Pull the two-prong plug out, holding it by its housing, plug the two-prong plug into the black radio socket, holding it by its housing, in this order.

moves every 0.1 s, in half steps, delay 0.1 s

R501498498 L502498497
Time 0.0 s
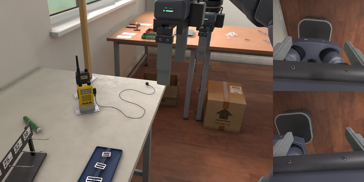C527 R555561434500600500538500592110e620515393 L518543357500600500538500592110e546515290

B503497500
B511490500
B522479500
L498502503 B532469500
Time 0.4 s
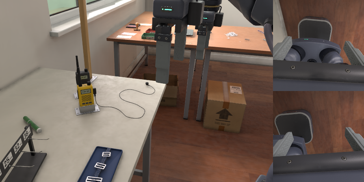C527 R554561437500600500538500592110e619515395 L517543359500600500538500592110e545515292

B539462499
B544458499
B546456500
B543459500
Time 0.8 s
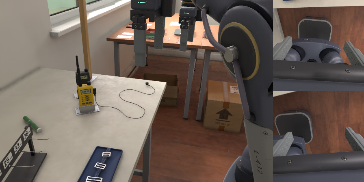C527 R544561459500600500539500592110e611515415 L507543381500600500539500592110e536515312

B539463500
B530471499
B521479500
B510491500
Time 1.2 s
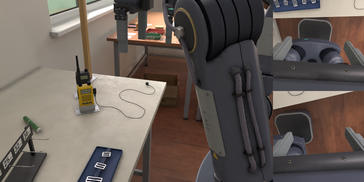C527 R536562478500600500539500592110e603515435 L499543400500600499539500592110e528515332

hold
hold
hold
hold
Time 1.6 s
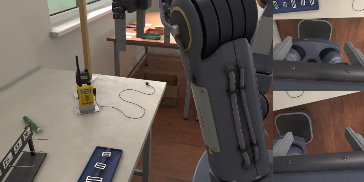C527 R536561478500600500539500592110e601515438 L499543401500600500539500592110e526515334

hold
hold
hold
R480508498500494510500
R455520498501488520500
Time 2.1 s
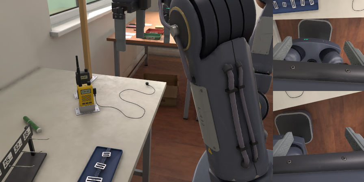C527 R536561479500600500539500592110e601515438 L499543402500600500539500592110e526515335

R438532498501484527500
R433540498503482531500
R431546498503480534500
R433546498502478536489
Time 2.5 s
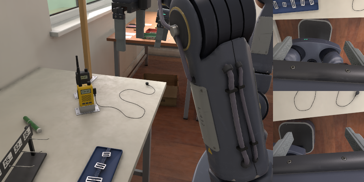C527 R524568479483599499528506596110e600515438 L499543402500600500539500592110e526515335

R435548499501478534500
R435550499501480534477
R438550498502480536500
R439552497502478536465
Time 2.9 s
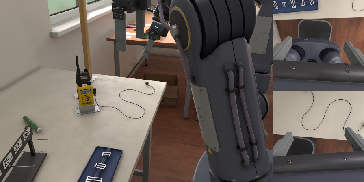C527 R510578479461592496512510599110e598515439 L499543402500600500539500592110e526515335

R442552496502478536500
R440554495502480536479
R442552496502480536500
R445552496501480534492
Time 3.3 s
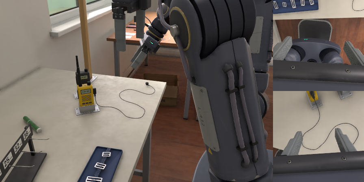C527 R498589479441580489494510599063e593516443 L499543402500600500539500592110e526515335

R445552496502480533500
R444552493503480534500
R444552490502480536500
R449550489501480534500
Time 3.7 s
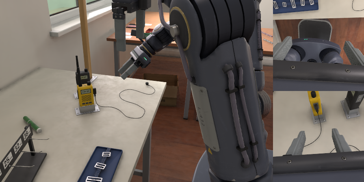C527 R486600478426564480478506597055e584521452 L499543402500600500539500592110e526515335

R456542489502486526500
R465532491501492516500
R481514492
R493506495
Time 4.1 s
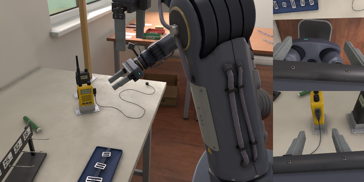C527 R476609477418551472468500595055e577529464 L499543402500600500539500592110e526515335

hold
hold
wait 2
R502496497
R502494497
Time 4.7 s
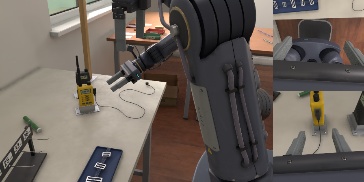C527 R475610476418550472468500595055e576530465 L499543402500600500539500592110e526515335

hold
hold
hold
R490502493500500500496
R478506490500500500484
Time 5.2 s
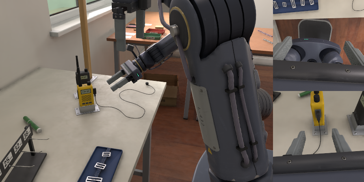C527 R475610476418550472468500595055e576530464 L499543402500600500539500592110e526515335

R467508487
R465508488502500501479
R461508485
R461508485500500500497
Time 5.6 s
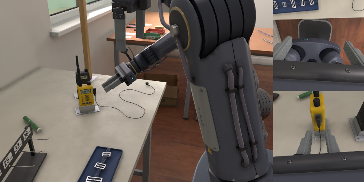C527 R469612474418550472467500595028e572532466 L499543402500600500539500592110e526515335

R466508486
R470504487
R478502490
R486500493
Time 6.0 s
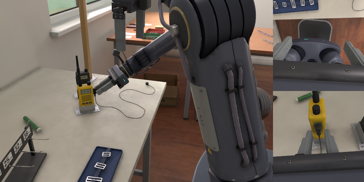C527 R462614472418550471467500595024e567535467 L499543402500600500539500592110e526515335

hold
hold
hold
R501498498500500500476
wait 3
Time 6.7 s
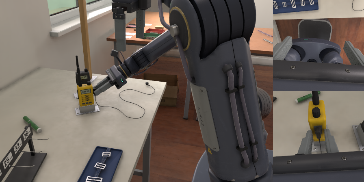C527 R460614471418550472467500595024e566535468 L499543402500600500539500592110e526515335

hold
hold
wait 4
R508498498
R516498501
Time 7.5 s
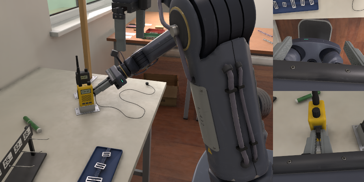C527 R460614471418550472467500595008e566535468 L499543402500600500539500592110e526515335

R524498504
R527498507
R529498510
R526498518
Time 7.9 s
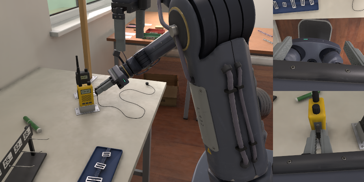C527 R463614472418550472468500595008e568535468 L499543402500600500539500592110e526515335

R517498539
R506498558
R496498573
R489498582502500501500
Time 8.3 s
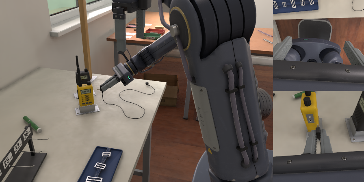C527 R467614480418550471467500594008e569535469 L499543402500600500539500592110e526515335

R483498581
R479498580
R474496572
R471498560
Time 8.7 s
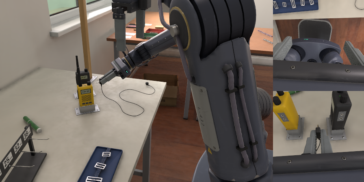C527 R463614497418550471467500594008e564542473 L499543402500600500539500592110e526515335

R471498538
R475498519
R484496506
hold
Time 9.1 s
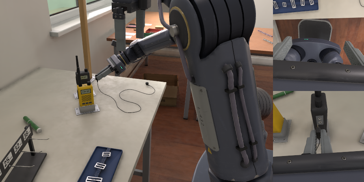C527 R458614506418550471467500594008e558549476 L499543402500600500539500592110e526515335

hold
hold
R499496497
R497496498501502498500
R492496497
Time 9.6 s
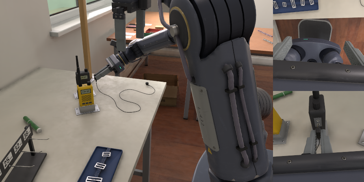C527 R457614507418550472467500594008e557550476 L499543402500600500539500592110e526515335

R492498497
R492498494
R492498494
R490496493
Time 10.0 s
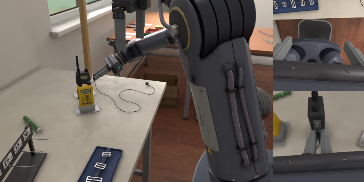C527 R455614506418551473468500595008e556550476 L499543402500600500539500592110e526515335

R489496495
R486496495
R486496495
R486496495
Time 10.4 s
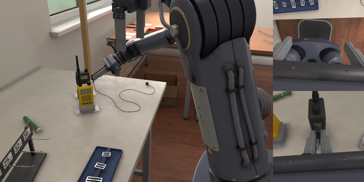C527 R453614506419551472468500595008e555550476 L499543402500600500539500592110e526515335

R485496494
R483496493
R480496494
R480496494
